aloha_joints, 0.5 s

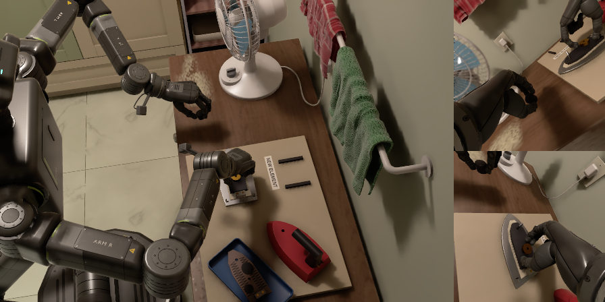R joints 86 29 -97 95 64 -47 32, 518 -14 54, 0 -1 -100, 72 69 0, 35, tips 15 22 124, 23 72 125, 6 72 125, -10 42 63, -21 39 59. L joints 96 66 -123 130 2 -49 95, 455 215 72, 36 -8 -93, -90 21 -37, 20, tips 15 -29 124, 23 -62 126, 6 -65 126, -10 -41 64, -21 -39 58. Torso joints 285. Camera 421 -836 1343, 6 58 -82, 98 -19 -6
[1.677, 1.147, -2.153, 2.276, 0.034, -0.862, 1.664, 0.21, 0.015, -0.029, 0.124, 0.023, -0.062, 0.126, 0.006, -0.065, 0.126, -0.010, -0.041, 0.064, -0.021, -0.039, 0.058, 1.496, 0.501, -1.700, 1.654, 1.115, -0.820, 0.559, 0.36, 0.015, 0.022, 0.124, 0.023, 0.072, 0.125, 0.006, 0.072, 0.125, -0.010, 0.042, 0.063, -0.021, 0.039, 0.059, 0.285]

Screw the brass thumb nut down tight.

[1.675, 1.146, -2.153, 2.276, 0.031, -0.863, 1.665, 0.17, 0.015, -0.031, 0.124, 0.023, -0.061, 0.125, 0.006, -0.063, 0.125, -0.010, -0.041, 0.064, -0.021, -0.039, 0.058, 1.381, 0.427, -1.486, 1.311, 1.804, -1.001, -0.782, 0.36, 0.015, 0.022, 0.124, 0.023, 0.072, 0.125, 0.006, 0.071, 0.125, -0.010, 0.041, 0.065, -0.021, 0.039, 0.059, 0.285]
